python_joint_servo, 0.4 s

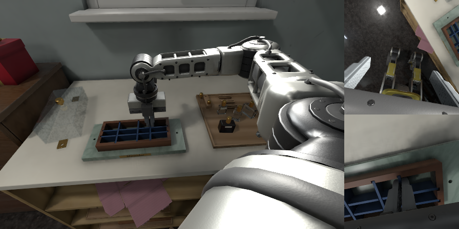R joints 81 62 -88 110 -96 85 88, 413 -274 47, 0 1 -100, -64 -77 -1, 4. L joints 148 26 -111 91 140 -98 59, 359 99 378, 0 0 -100, 0 -100 0, 110. Torso joints 298. Base. Head -46 42. Camera 97 -60 428, 52 -54 -67, -72 -70 0
right.servo_j([1.416, 1.082, -1.537, 1.915, -1.671, 1.492, 1.534])
right.gripper.move(0.004)
left.servo_j([2.576, 0.452, -1.932, 1.590, 2.450, -1.712, 1.033])
left.gripper.move(0.110)
torso.move(0.298)
base.move(0.000, 0.000, 0.000)
head.move(-0.802, 0.732)

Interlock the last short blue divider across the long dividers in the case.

right.servo_j([1.416, 1.082, -1.537, 1.919, -1.674, 1.495, 1.539])
right.gripper.move(0.014)
left.servo_j([2.577, 0.451, -1.931, 1.586, 2.451, -1.715, 1.032])
head.move(-0.800, 0.732)
